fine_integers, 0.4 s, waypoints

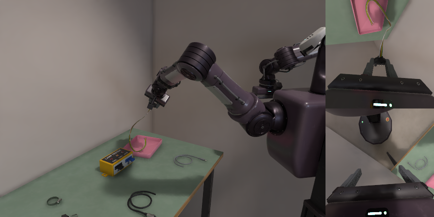R 304 41 282, 0 0 -100, 0 100 0, 110. L 538 502 271, 76 3 -65, 37 80 47, 32. Camera -655 690 643, 93 -18 -31, -19 -98 2
30379,4143,28234,12,-31408,30,11000,53761,50169,27094,7144,21877,3677,3171

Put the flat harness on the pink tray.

30511,4135,28199,6,-31412,17,11000,54621,54973,12363,12725,22377,2048,95
